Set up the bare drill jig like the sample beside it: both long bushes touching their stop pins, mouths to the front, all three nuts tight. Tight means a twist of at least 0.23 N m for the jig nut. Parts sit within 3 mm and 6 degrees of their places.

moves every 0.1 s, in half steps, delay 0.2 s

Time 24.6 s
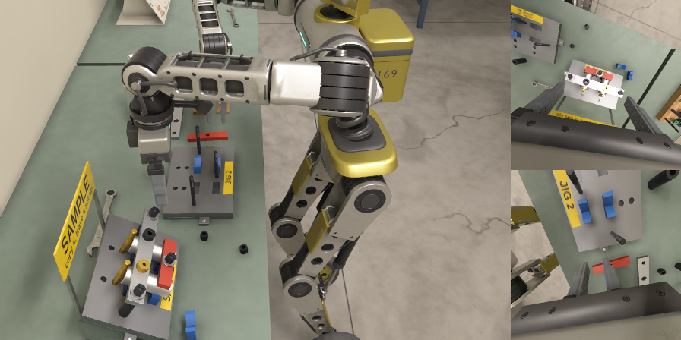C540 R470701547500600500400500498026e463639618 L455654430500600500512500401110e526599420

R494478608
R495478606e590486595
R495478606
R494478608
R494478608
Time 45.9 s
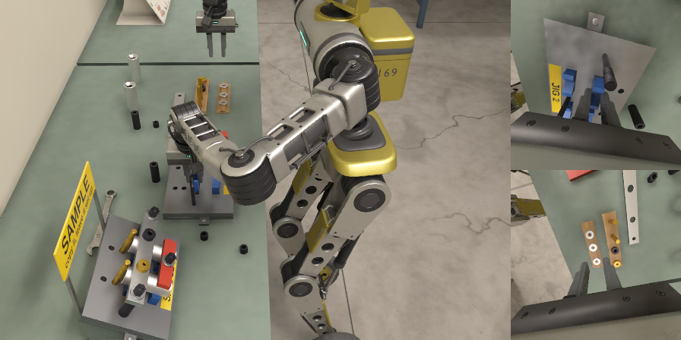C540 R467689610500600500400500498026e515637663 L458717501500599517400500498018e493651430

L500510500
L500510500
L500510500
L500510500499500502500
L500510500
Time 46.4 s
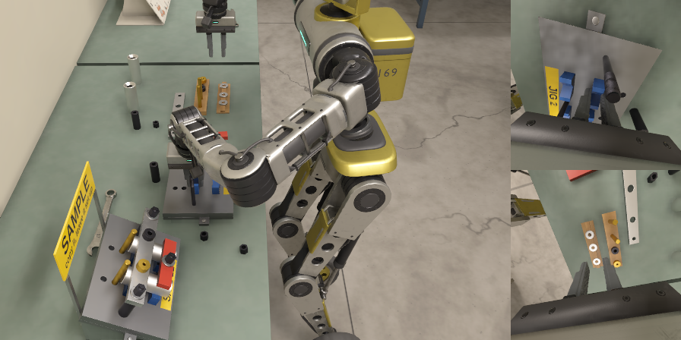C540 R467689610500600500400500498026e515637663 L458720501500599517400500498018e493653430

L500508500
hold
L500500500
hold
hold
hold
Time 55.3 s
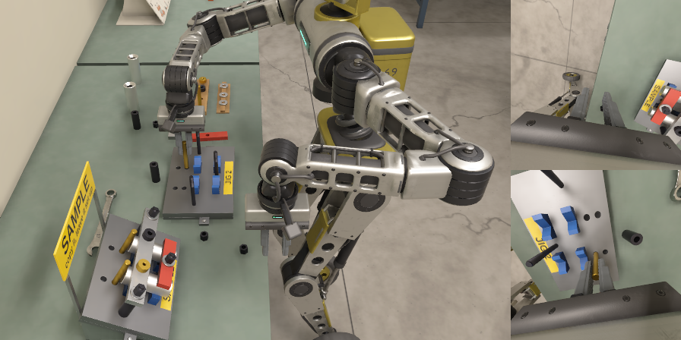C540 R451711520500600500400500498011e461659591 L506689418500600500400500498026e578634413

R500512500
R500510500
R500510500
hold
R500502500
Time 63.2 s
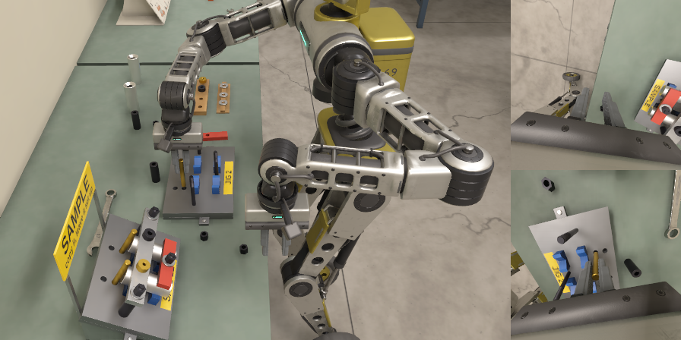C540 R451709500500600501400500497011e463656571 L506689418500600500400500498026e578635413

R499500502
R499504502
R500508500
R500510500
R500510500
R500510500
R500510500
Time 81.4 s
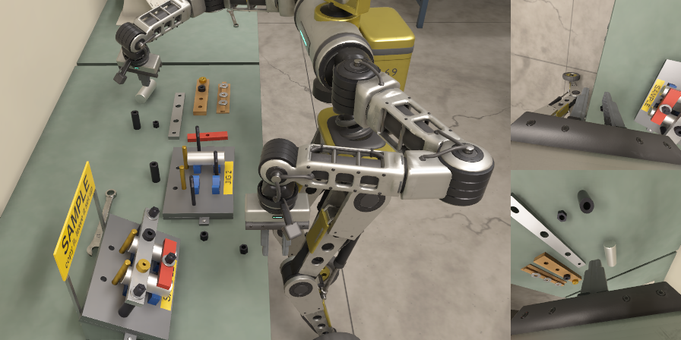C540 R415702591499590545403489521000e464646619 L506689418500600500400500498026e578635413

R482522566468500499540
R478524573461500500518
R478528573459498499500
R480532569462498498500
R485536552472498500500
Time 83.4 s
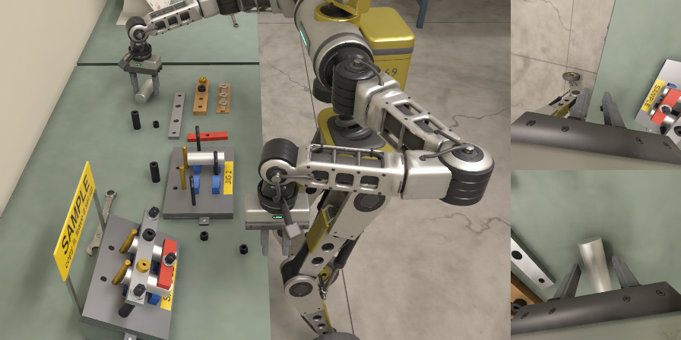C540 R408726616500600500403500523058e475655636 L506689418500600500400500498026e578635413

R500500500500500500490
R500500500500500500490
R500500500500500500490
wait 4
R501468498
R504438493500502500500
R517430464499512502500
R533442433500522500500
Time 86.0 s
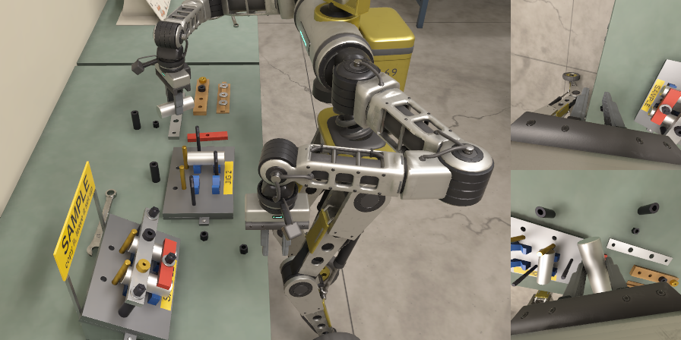C540 R443695546497600504449495586035e463650615 L506689418500600500400500498026e578635413

R545474408502530501500e483456411
R546474411500530500500e492468409
R546474411500530500500e499472408
R547482409502530501500e505462405
R546494411501528503500e512472409
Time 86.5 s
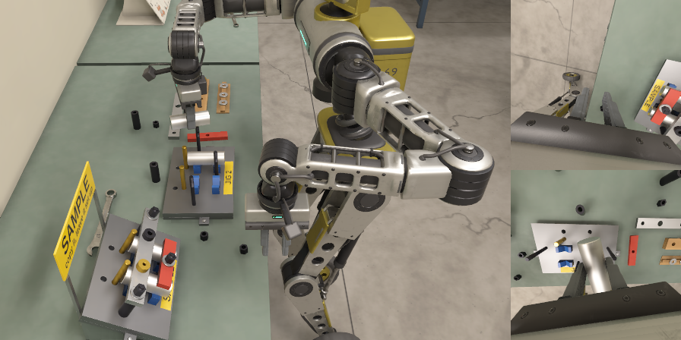C540 R456688521499600506476494597035e458641591 L506689418500600500400500498026e578634413

R538528429499524502500e514502429
R525566450500518500500e515534448
R514590473e511550474
R505598491e507548492
R500586500497500501500
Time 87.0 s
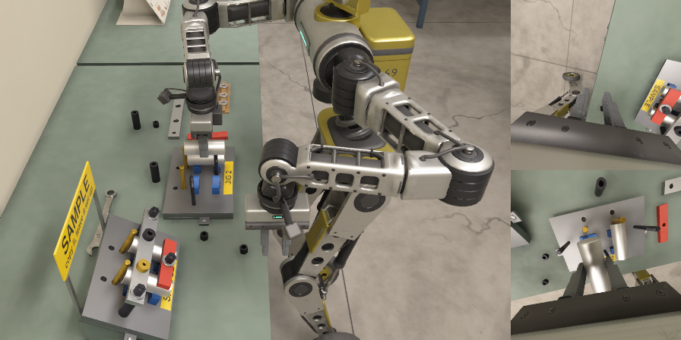C540 R466696501500600508497492600035e461640570 L506688418500600500400500498026e578635413

R499564502
R499534502
hold
R500498500
hold
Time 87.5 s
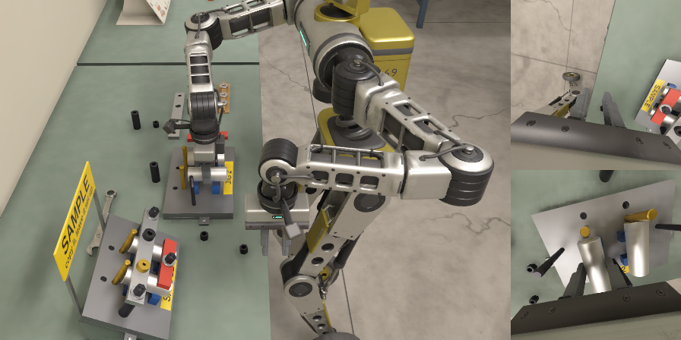C540 R467714501499600507498493600035e462650568 L506689418500600500400500498026e578635413

R500500500
R498508499
R498514499
R498512499
R498508499
R497506501
R496502500
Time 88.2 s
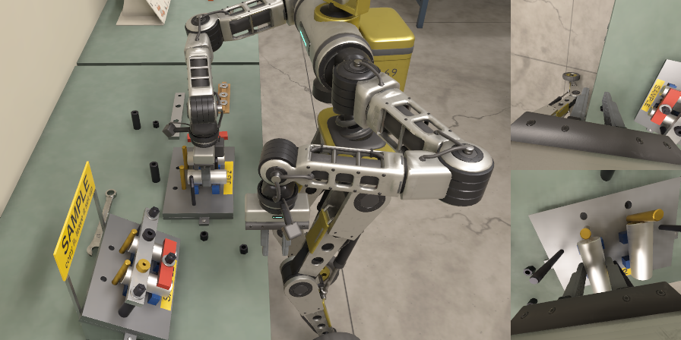C540 R466716501499600507498493600035e462651568 L506689418500600500400500498026e578635413

R493500500
hold
R495500501
R495500501
R496500500
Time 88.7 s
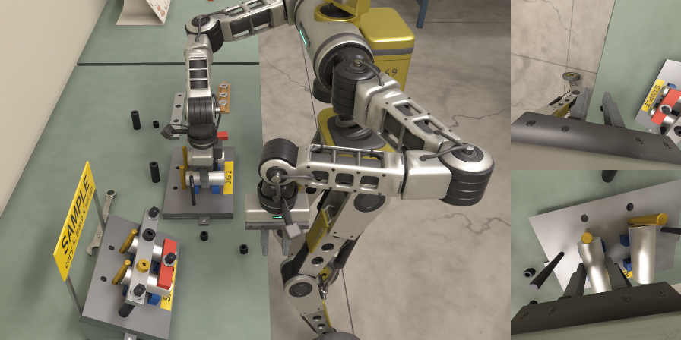C540 R465717501500600507498493600035e463651568 L506689418500600500400500498026e578635413

hold
hold
R500500500500500500514
R500500500500500500508
hold
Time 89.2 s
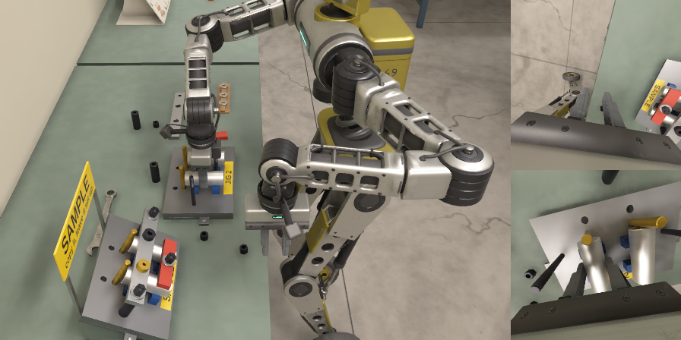C540 R464717501500600507498493600035e463651568 L506689418500600500400500498026e578635413

hold
hold
hold
R501468498
R499434497
R500412500
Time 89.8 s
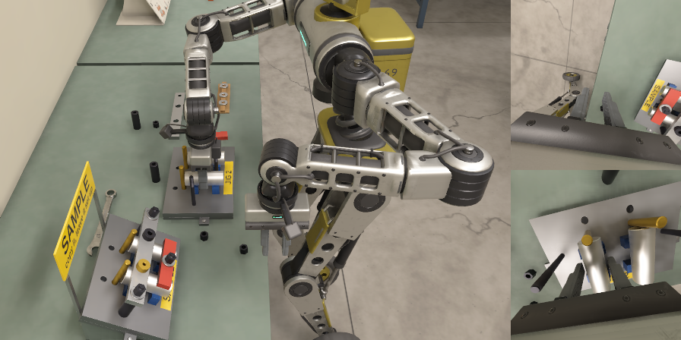C540 R464717501500600507498493600043e463651568 L506689418500600500400500498026e578635413

R500408512500500500504
R496428549500498500500
R495458586498496499500
R494484604497496498500
R494500608497494498500
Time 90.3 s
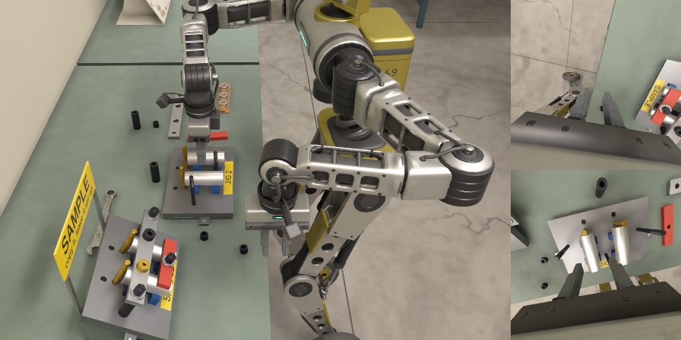C540 R464696505499600507497493600047e460640573 L506689418500600500400500498026e578635413

R494506608498494499500
R494508608498496499500
R495508609497496498500
R495512609497494498500
R494530599498494499500
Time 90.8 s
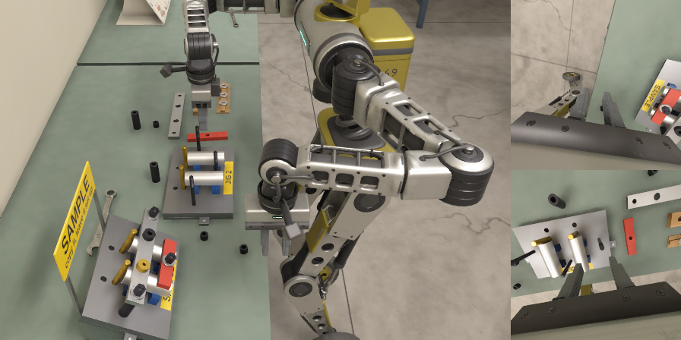C540 R462694534499600503492497600047e459640605 L506689418500600500400500498026e578635413

R494552587498496499500
R497578559
R500594531501498498500
R498588511
R499568502
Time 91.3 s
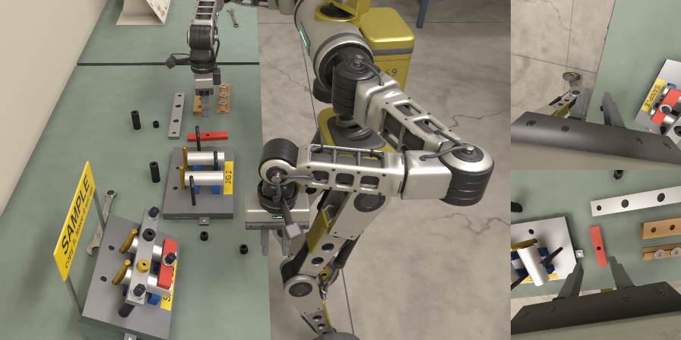C540 R461706559500600500489500599047e469646630 L506688418500600500400500498026e578635413

R500536500
R500512500
hold
hold
R501514498
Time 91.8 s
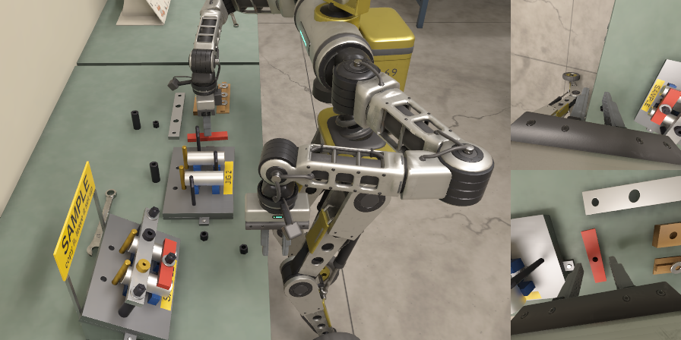C540 R461721560500600501488499599047e471653630 L506689418500600500400500498026e578635413

R501530498499502502500
R500534500
R500528500
R500516500
R500506500
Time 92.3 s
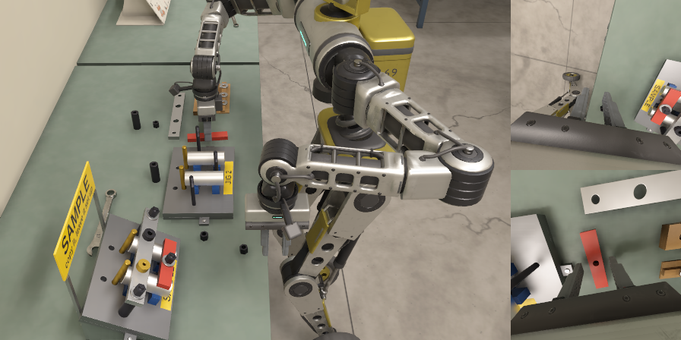C540 R461726560499600500489500599047e471655630 L506689418500600500400500498026e578635413

hold
R500500500500500500460
R500498500500500500460
R500498500500500500461
hold
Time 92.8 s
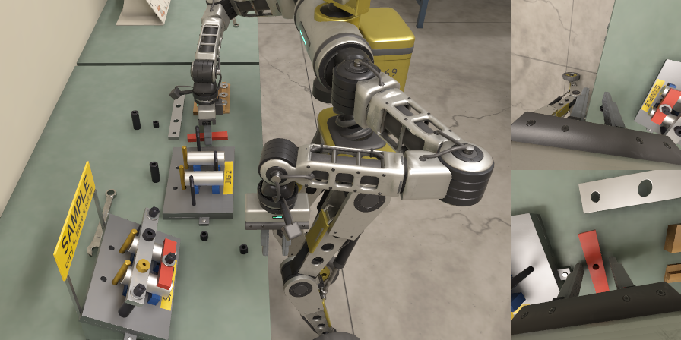C540 R461728560499600500489500599039e471657629 L506689418500600500400500498026e578635413

hold
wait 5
R498466499
R498434499e494466506
R500410500e493452508
R501400498501498498500e492452505
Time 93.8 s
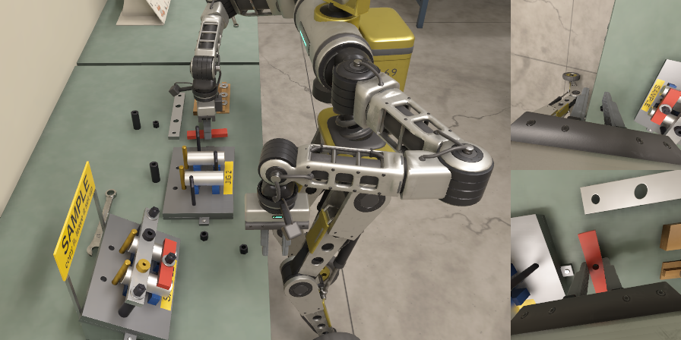C540 R461723560499600500489500599026e471655630 L506688418500600500400500498026e578635413

R503400483501486498500e485452491
R507408465500470500500
R513428440500450500500
R516450419500430500500
R519470406500420500500
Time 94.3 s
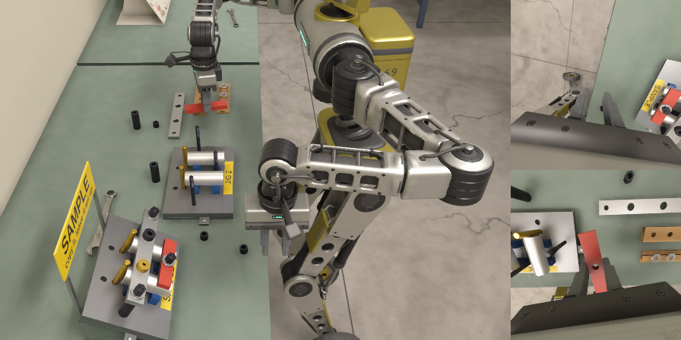C540 R462698554499600500472500596026e468643628 L506689418500600500400500498026e578635413

R521484403500418500500
R521488403500416500500
R521490403498416499500
R521500403498416499500
R519514409499422502500
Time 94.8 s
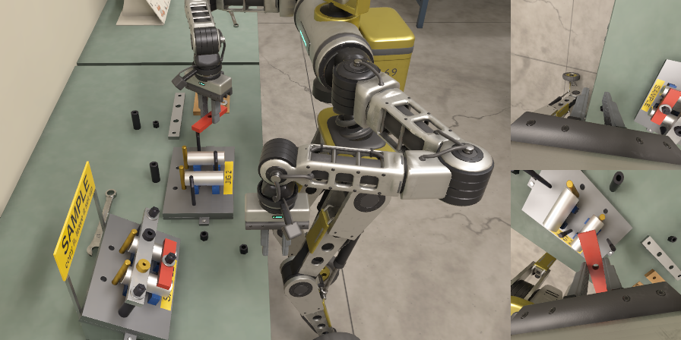C540 R468691528500600500413500549026e458639602 L506689418500600500400500498026e578635413

R513534435499444502500
R507546465498470499500
R503532488498488499500
hold
hold
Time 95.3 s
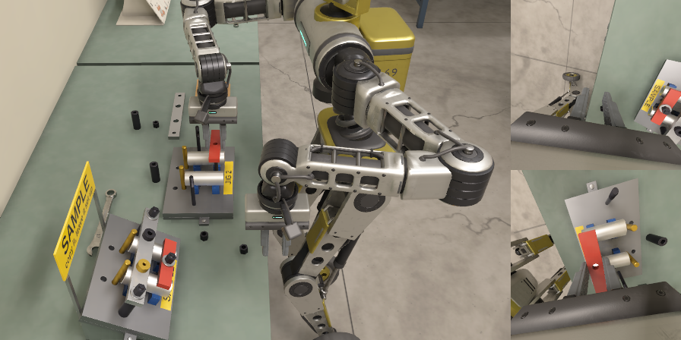C540 R471699511500600500400500498026e458642582 L506689418500600500400500498026e578635413

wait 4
R500500500
hold
hold
hold
R500500500
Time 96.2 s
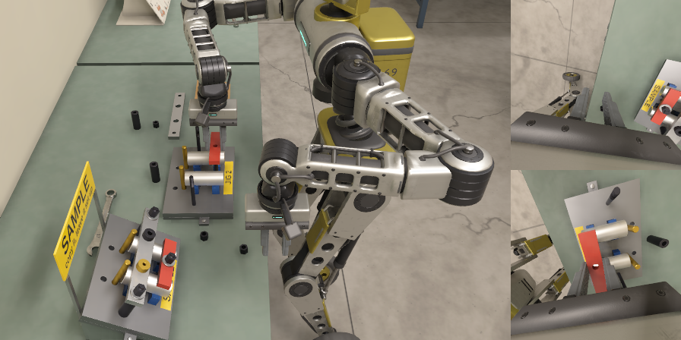C540 R471699511500600499400500498026e458643582 L506689418500600500400500498026e578635413

R502504501
R502508501
R500510500
R499510502
R500508500
hold
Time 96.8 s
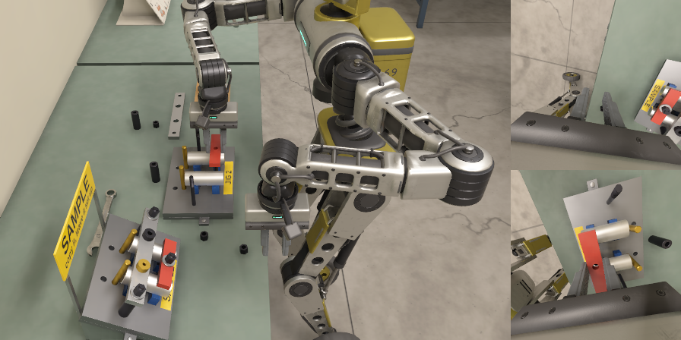C540 R471702511500600499400500498026e458644582 L506689418500600500400500498026e578635413

R500498500
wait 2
R500520500
R500538500
R500536500
R500522500
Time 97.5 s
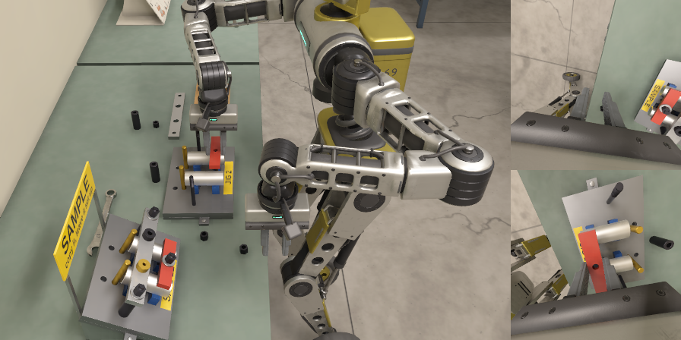C540 R471704511500600499400500498026e459645582 L506689418500600500400500498026e578635413

R500510500
hold
hold
R500500500500500500515
R500500500500500500508
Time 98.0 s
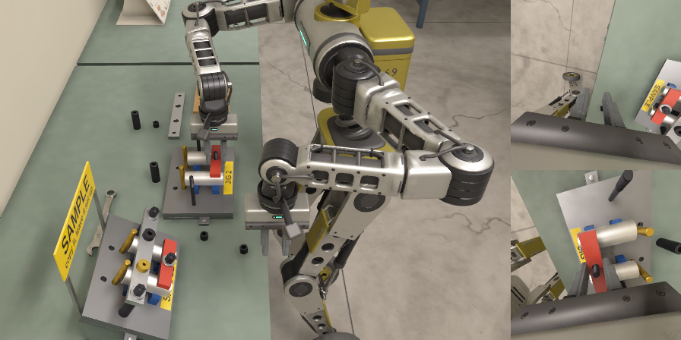C540 R471710511500600499400500498026e459648582 L506689418500600500400500498026e578635413

hold
hold
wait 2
R500472500
R500444500
R493428500
